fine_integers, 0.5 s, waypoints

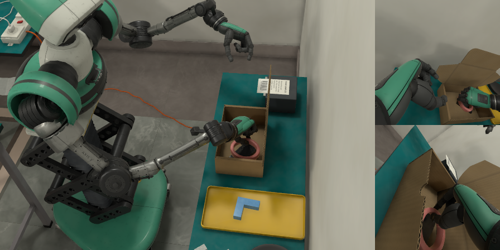R 608 5 41, 40 8 -91, 23 96 19, 0, tips 15 34 124, 16 54 125, 6 45 65, -10 42 58, -22 41 53. L 563 207 230, 17 -82 -55, -98 -20 -1, 29, tips 15 -16 124, 15 -77 125, 6 -43 74, -10 -40 66, -22 -39 59. Base. Camera 682 -970 1236, -18 64 -75, 98 17 -9
60805,463,4092,3716,27152,1956,1,1528,3434,12422,1631,5382,12548,625,4489,6479,-1010,4217,5778,-2192,4137,5263,56313,20666,23030,18083,-14882,9773,2898,1509,-1638,12419,1471,-7724,12546,625,-4349,7435,-988,-4028,6603,-2175,-3903,5912,0,0,0

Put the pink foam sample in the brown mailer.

60857,477,3713,3714,27125,1958,0,1623,3444,12418,1631,5284,12548,624,4487,6488,-1020,4219,5773,-2160,4135,5273,56304,20658,23037,18080,-14883,9776,2870,1485,-1598,12434,1474,-7722,12494,619,-4290,7448,-1067,-4036,6627,-2146,-3901,5904,-3,1,0
